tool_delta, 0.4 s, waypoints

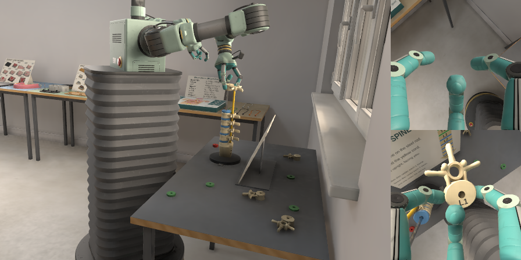R 144 166 1384, 10 91 -40, -98 2 -20, 37, tips 0 -25 136, 27 19 149, 18 -11 95. L 38 87 2006, 44 81 40, 83 -19 -53, 48, tips 0 32 139, 38 -22 146, 18 11 95. Base. Camera 523, 1 25 97, 100 -5 0

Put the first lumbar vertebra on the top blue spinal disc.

R438501425514500467485t500504498i492491497m500500500 L500499500500500500501t500500500i500500500m500500500 B500500500
